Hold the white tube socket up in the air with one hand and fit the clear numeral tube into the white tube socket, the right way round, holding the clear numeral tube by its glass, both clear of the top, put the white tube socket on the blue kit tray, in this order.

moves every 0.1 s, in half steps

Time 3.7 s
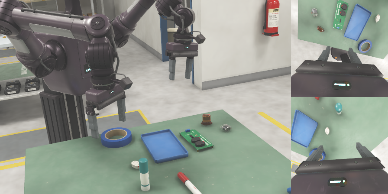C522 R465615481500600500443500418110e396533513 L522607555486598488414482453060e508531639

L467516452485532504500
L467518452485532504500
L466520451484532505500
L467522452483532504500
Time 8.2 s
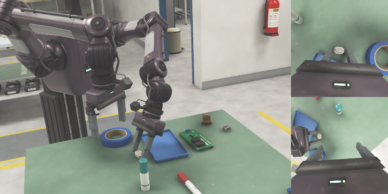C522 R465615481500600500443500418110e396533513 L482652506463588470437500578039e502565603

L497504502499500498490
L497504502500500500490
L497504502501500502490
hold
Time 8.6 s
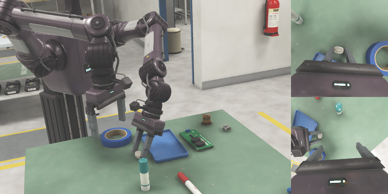C522 R465615481500600500443500418110e396533513 L482652506463588470437500578038e502565603

R500498503
hold
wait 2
L498500504500500500517
L498498504
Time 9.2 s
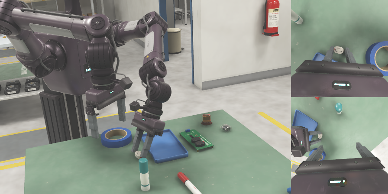C522 R465615481500600500443500418110e396533513 L482652506463588470437500578038e502565603

hold
hold
L498496504
hold
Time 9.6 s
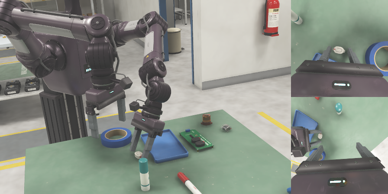C522 R465615481500600500443500418110e396533513 L482652506463588470437500578055e502565603

hold
hold
L498500501498504501500
L497500502498506504500
L497502502495510507500
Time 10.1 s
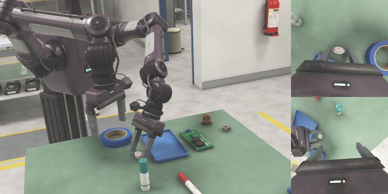C522 R465615481500600500443500418110e396533513 L481652505460587470440500580055e502565603

L496502501493514508500
L494502502495514507500
L495500504497508505500
hold
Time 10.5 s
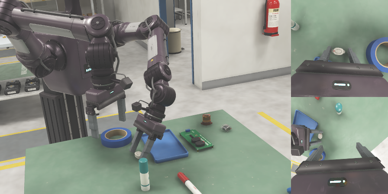C522 R465615481500600500443500418110e396533513 L480653505454584471446500584055e503568603

hold
L500500500500502500500
L499500498500502500460
L498500501500500500460
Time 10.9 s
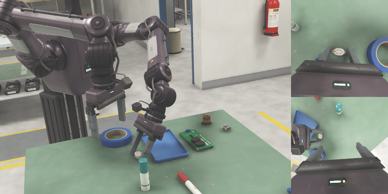C522 R465615481500600500443500418110e396533513 L480653505453584471447500585055e502569602

L500498503500500500460
hold
L500498503499500498460
L500500503499498498490
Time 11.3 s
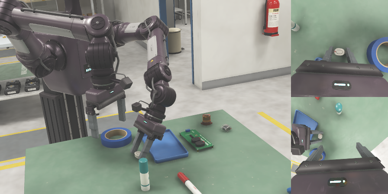C522 R465615481500600500443500418110e396533513 L480653505454584471447500585043e502569602

L500500503500500500490
L498500504500500500490
hold
hold
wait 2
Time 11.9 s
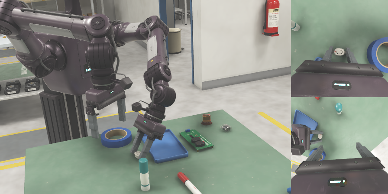C522 R465615481500600500443500418110e396533513 L480653505454584471447500585043e502569602

R505500509499500493460 L498480504
R510500515499500486460 L501462504501500502500
R516500523498500476460 L504446505502494503500
R525500528499498467500 L506444508506488508500
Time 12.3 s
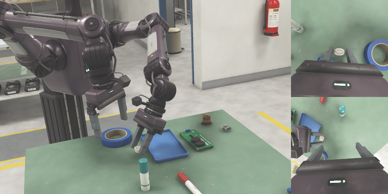C522 R467615484510599500443506418100e388536510 L481647505454584471445499584043e503565604

R528502532500498464460 L514454512510480513500
R531502532498498466460 L520468515515474516500
R531500532498498466471 L522474515517472518500
R528500532500500464500 L522474515517472518500
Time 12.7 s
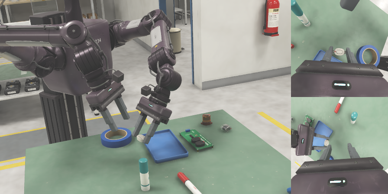C522 R473616490536593500448520417045e374546506 L485639507450581471432484572043e507563607

R526498533500500464500 L522474515518472516500
R526498533497498464500 L520476515518472516500
R526498533497498464500 L521476514519472518500
R527498530500498464500 L522476515519472518500
